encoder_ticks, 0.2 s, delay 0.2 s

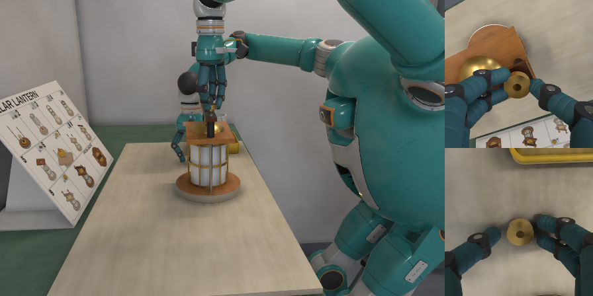R joints 109 64 -96 97 -84 69 55, 525 -205 30, 0 -1 -100, -100 -1 0, 38, tips 0 -28 145, 12 27 146, -12 27 146. L joints 143 53 -100 94 -58 82 127, 486 66 256, 0 0 -100, 46 89 -1, 19, tips 0 18 145, 12 -17 146, -12 -18 146. Torso joints 410. Base. Camera 549 830 403, -11 -94 -31, -99 11 1
3291,2774,954,3156,1090,2835,2673,38,0,-28,145,12,27,146,-12,27,146,3672,2649,915,3118,1391,2984,3496,19,0,18,145,12,-17,146,-12,-18,146,410,0,0,2048

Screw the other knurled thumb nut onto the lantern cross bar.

3291,2774,954,3158,1089,2834,2674,38,0,-28,145,12,27,146,-12,26,146,3669,2649,914,3123,1388,2979,3499,4,0,3,139,12,-6,142,-12,-6,142,410,0,0,2048
